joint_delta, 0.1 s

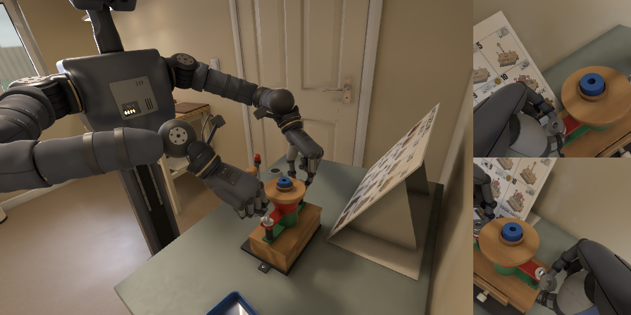R joints 78 28 -89 94 -126 55 -113, 596 -2 159, -6 25 -97, 97 23 0, 11, tips 16 29 124, 16 65 125, 6 45 62, -10 43 56, -22 41 51. L joints 52 44 -54 99 49 -64 48, 606 170 144, -2 -26 -97, -100 6 0, 10, tips 15 -29 124, 15 -66 126, 7 -44 63, -10 -42 56, -22 -41 52. Torso joints 744. Camera 884 -278 483, -68 59 -43, 70 70 -13

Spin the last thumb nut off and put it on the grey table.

R494510498514490498507489t501512497i501489497m500500501r500500500l500500500 L506501503507505490502490t501490497i501512496m500499499r500498499l500499499
